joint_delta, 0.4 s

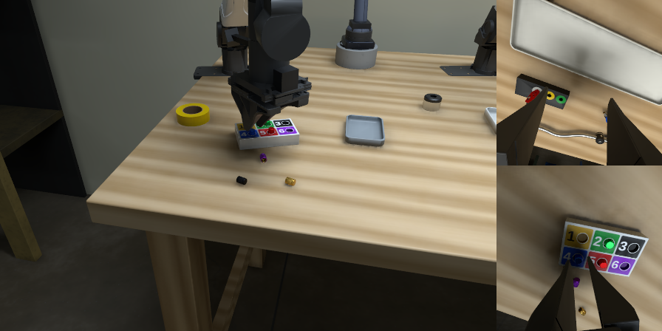R joints 11 31 84 66 90 -24, 419 -249 41, 0 0 -100, -57 82 1, 21. L joints -1 21 81 74 87 -1, 399 296 112, 7 -5 -100, 2 100 -5, 75. Camera 1003 -233 331, -84 -4 -54, -3 100 -1

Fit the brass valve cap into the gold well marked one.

R511525374542457426500
